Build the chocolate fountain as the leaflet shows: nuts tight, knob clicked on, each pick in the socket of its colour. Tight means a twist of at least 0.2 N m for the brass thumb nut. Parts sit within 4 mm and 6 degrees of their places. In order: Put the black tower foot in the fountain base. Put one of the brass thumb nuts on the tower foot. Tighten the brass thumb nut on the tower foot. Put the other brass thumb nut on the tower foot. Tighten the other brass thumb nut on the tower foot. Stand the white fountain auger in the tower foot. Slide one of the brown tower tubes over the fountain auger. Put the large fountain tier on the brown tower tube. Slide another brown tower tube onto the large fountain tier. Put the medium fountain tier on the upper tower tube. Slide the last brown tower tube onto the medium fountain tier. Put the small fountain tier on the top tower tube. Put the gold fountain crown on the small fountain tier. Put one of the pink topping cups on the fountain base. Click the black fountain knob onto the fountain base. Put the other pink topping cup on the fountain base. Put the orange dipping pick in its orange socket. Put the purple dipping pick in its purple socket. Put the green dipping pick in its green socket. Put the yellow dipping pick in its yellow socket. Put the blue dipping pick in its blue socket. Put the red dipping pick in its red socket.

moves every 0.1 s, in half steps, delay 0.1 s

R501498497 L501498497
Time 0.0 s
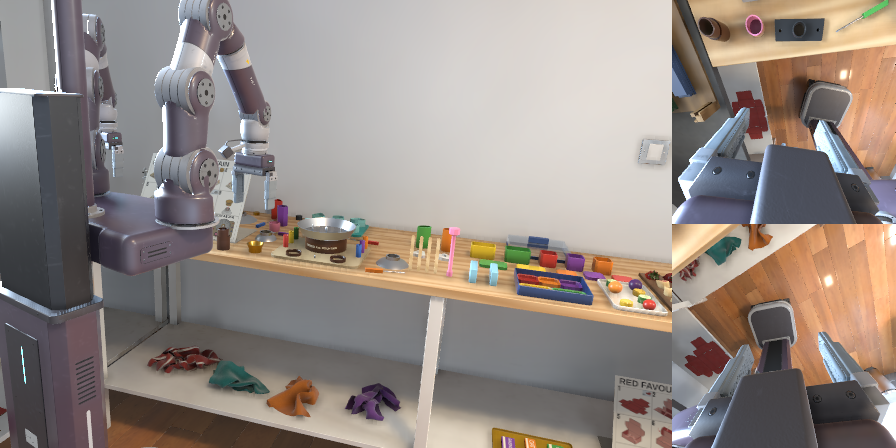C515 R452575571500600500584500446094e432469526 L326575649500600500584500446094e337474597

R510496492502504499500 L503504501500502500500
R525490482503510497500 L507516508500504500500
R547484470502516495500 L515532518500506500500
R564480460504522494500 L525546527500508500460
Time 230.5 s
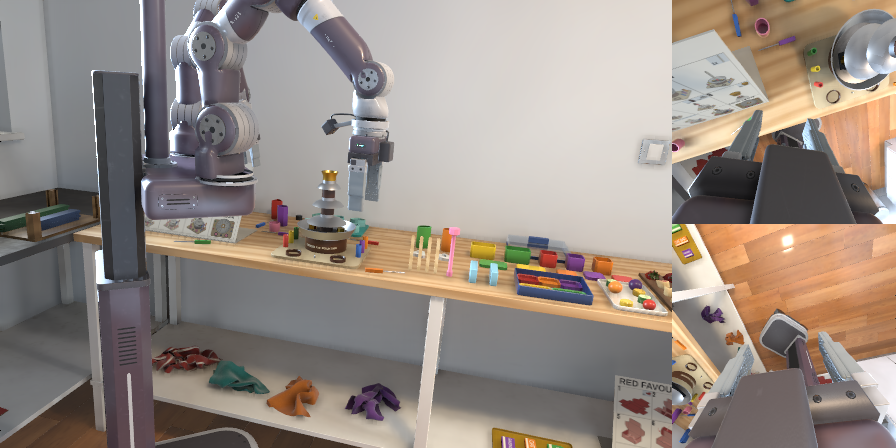C515 R517553491500600500464500407094e465455511 L430567677516598509574494433059e412455631

L388534511496472504500
L388538511496474506500
L388540511496474506500
L390540511496474506500
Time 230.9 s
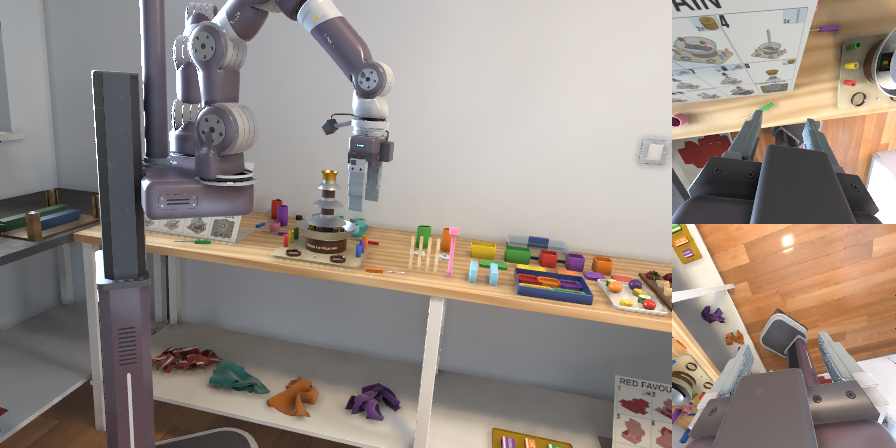C515 R517553491500600500464500407094e465455511 L407574680512599508586494449059e403458637

L390542511496472506500
L392542512496472506500
L392544512496474504500
L392546512496474504500
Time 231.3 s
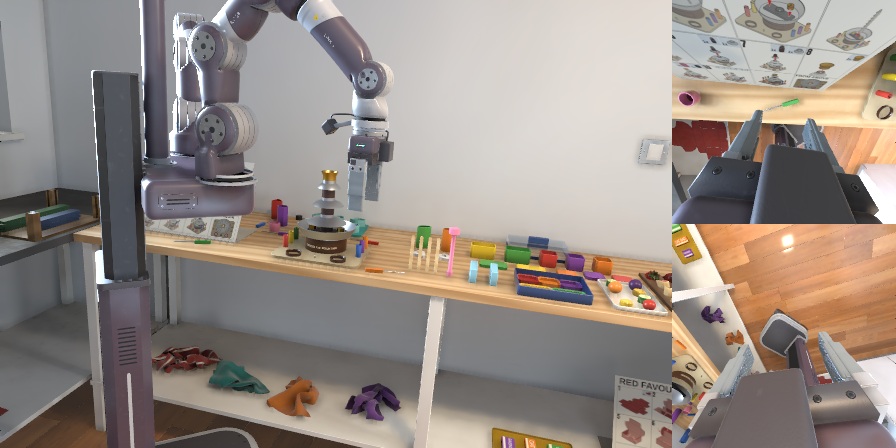C515 R517553491500600500464500407094e465455511 L384582682509599507594494467059e392465645

L392548510496474506500
L394550510496472506500
L398552510496472506500
L398554510498474506500
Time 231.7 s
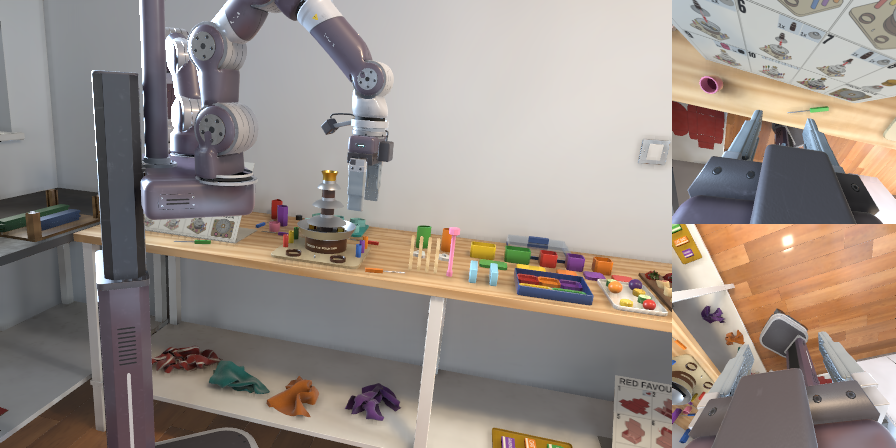C515 R516553491500600500464500407094e465455511 L362593685506600505599495486059e378474651

L398554510498474506500
L400556510496474504500
L400558510496474504500
L404560510496474506500
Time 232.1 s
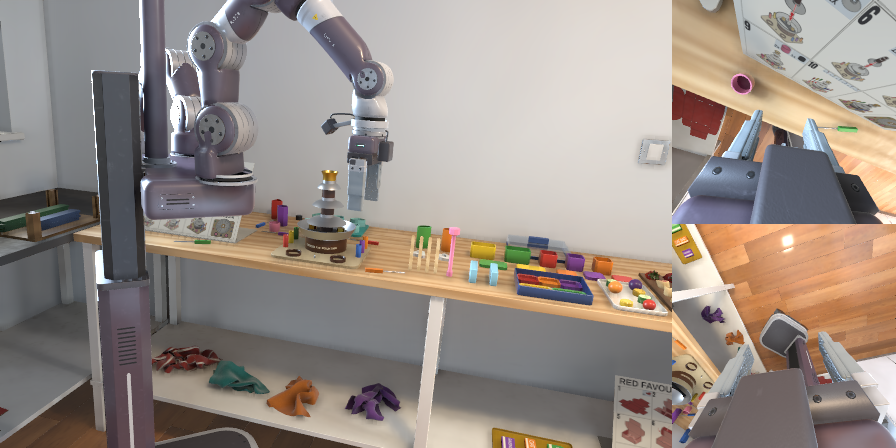C515 R516553491500600500464500407094e465455511 L344603687504600503600496502059e365488655

L414558508498476506500
L428554506498478504500
L448546503498482504500
L466538501498488504500
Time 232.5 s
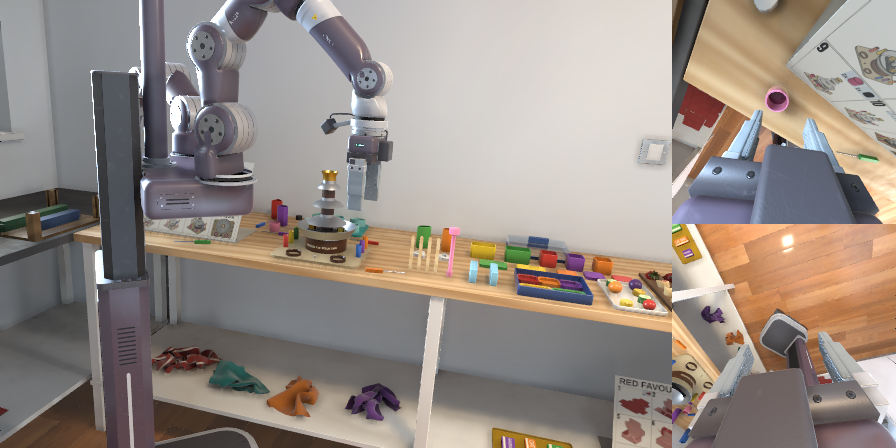C515 R516553491500600500464500407094e465455511 L324616689502600500598498521059e354504657

L482526502
L496518500
L500508500
hold
